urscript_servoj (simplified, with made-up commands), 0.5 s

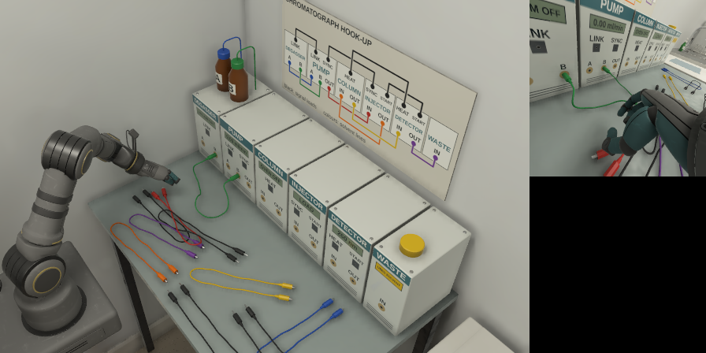R joints -10 31 35 109 102 -60 -13, 492 205 66, 43 23 -87, 43 -90 -3, 14, tips 14 20 90, 14 58 91, 5 36 62. Torso joints 536. Base. Camera 21 -898 1163, 44 59 -68, 80 -61 -1
servoj([-0.1780, 0.5446, 0.6116, 1.9057, 1.7872, -1.0485, -0.2324])
rq_move(210)
set_thumb([0.014, 0.020, 0.090])
set_index([0.014, 0.058, 0.091])
set_middle([0.005, 0.036, 0.062])
set_torso([0.536])
set_base([0.000, 0.000, 0.0000])

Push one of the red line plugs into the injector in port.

servoj([-0.2191, 0.5648, 0.5775, 2.0896, 1.5803, -0.9620, -0.0770])
set_base([0.000, 0.000, 0.0001])
